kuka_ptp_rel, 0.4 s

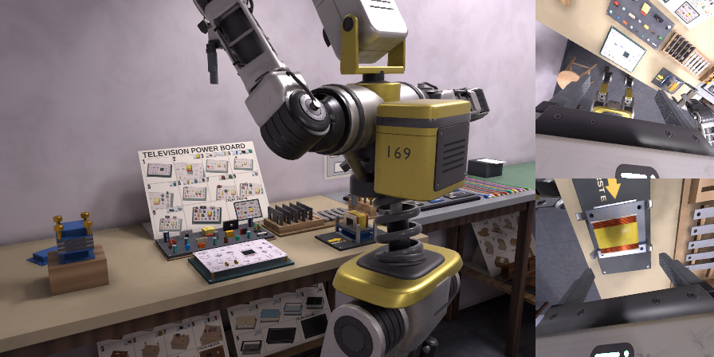R joints 91 94 -115 123 -103 70 134, 287 -397 96, 0 1 -100, 97 -24 0, 110. L joints 142 1 -120 59 -33 98 -132, 440 10 492, 0 0 -100, 0 -100 0, 110. Torso joints 461. Base. Camera -434 782 489, 68 -70 -22, -72 -70 -2

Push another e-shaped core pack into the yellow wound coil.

R: PTP_REL {A1 -0.67, A2 -6.38, A3 4.88, A4 -5.15, A5 8.45, A6 2.64, A7 -38.87}
L: PTP_REL {A1 0.09, A2 0.09, A3 0.02, A4 0.18, A5 0.01, A6 -0.05, A7 0.06}
